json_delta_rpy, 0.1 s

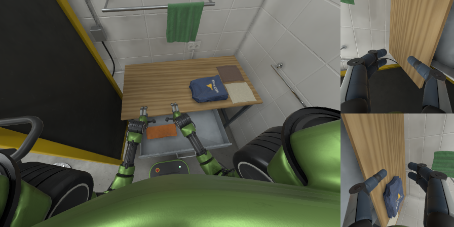R 520 -92 1017, 92 10 -38, 38 0 92, 45, tips 0 -31 146, 12 31 147, -12 31 147. L 519 114 1016, 92 -11 -38, -38 0 -92, 45, tips 0 31 145, 12 -30 147, -12 -30 146. Base. Head -8 62. Camera 95 -9 1749, 46 -6 -88, -14 -99 0

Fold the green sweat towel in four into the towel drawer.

{"right": {"position": {"x": 13.3, "y": -0.7, "z": 17.9}, "rotation": {"roll": 0.0, "pitch": -1.1, "yaw": 0.0}, "grip": 0.35}, "left": {"position": {"x": 14.1, "y": -1.7, "z": 17.6}, "rotation": {"roll": 0.0, "pitch": -1.2, "yaw": -0.1}, "grip": 0.35}}
